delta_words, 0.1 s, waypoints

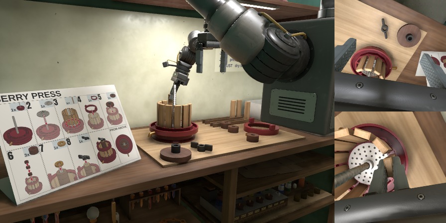R 22 183 1235, -37 93 -6, -18 0 98, 11. L 157 37 934, 0 100 0, -79 0 -62, 110. Base. Camera 1169, 0 20 98, 100 -2 0

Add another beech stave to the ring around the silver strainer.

R right 2 down 6 near 2 close 11 L right 0 B500500500
